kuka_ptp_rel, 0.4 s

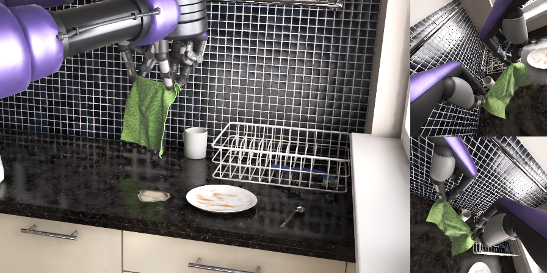R joints 102 -12 -87 62 -112 71 -127, 803 310 306, 0 0 -100, 91 42 1, 0, tips 27 67 218, 43 90 220, 11 92 219, -18 75 98, -39 73 89. L joints 93 69 -76 105 79 -70 24, 782 508 305, 0 0 -100, -97 23 0, 0, tips 26 -66 219, 42 -90 220, 10 -90 220, -18 -75 98, -39 -73 89. Torso joints 506. Camera -12 -1170 614, 52 81 -27, 85 -53 4

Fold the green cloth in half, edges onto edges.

R: PTP_REL {A1 -1.91, A2 1.58, A3 -2.56, A4 5.88, A5 -2.60, A6 -0.74, A7 5.25}
L: PTP_REL {A1 -3.80, A2 2.90, A3 -0.45, A4 4.79, A5 -2.86, A6 3.32, A7 2.61}
L: GRIP(0.3)
